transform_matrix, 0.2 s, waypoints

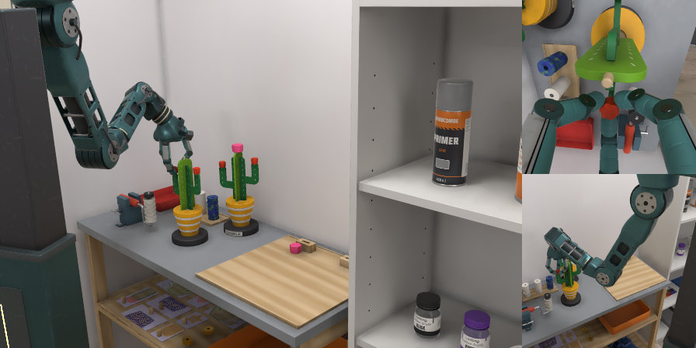R 523 -28 214, 9 -1 -100, -58 81 -6, 15, tips 0 -14 152, 13 8 152, -15 9 152. Base. Camera -993 -877 724, 89 34 -30, 35 -94 -3
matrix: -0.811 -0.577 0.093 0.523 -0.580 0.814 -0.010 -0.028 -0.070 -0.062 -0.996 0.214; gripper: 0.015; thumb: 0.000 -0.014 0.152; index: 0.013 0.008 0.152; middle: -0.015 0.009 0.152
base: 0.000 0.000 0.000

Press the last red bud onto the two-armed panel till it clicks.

matrix: -0.811 -0.577 0.099 0.522 -0.580 0.815 0.003 -0.028 -0.082 -0.055 -0.995 0.215; gripper: 0.001; thumb: -0.001 -0.009 0.150; index: 0.007 0.006 0.150; middle: -0.007 0.002 0.147
